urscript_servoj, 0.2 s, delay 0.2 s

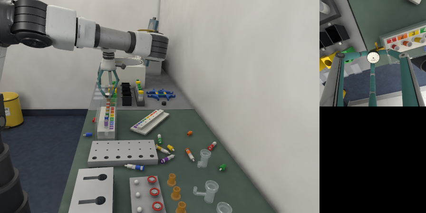R joints 60 74 -69 122 79 -86 -87, 461 -378 109, 0 1 -100, -68 73 1, 36, tips 0 -22 198, 22 12 199, -22 12 199. Torso joints 401. Base. Camera -654 -456 541, 90 -17 -40, -16 -98 8
servoj([1.0458, 1.2995, -1.2059, 2.1300, 1.3728, -1.5054, -1.5149])
rq_move(203)
set_thumb([0.000, -0.022, 0.198])
set_index([0.022, 0.012, 0.199])
set_middle([-0.022, 0.012, 0.199])
set_torso([0.401])
set_base([0.000, 0.000, 0.0000])

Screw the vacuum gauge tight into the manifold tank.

servoj([1.0378, 1.3048, -1.2014, 2.1482, 1.3594, -1.5018, -0.4275])
rq_move(225)
set_thumb([0.000, -0.005, 0.193])
set_index([-0.005, 0.000, 0.190])
set_middle([0.003, -0.002, 0.189])
set_base([0.000, 0.000, -0.0001])
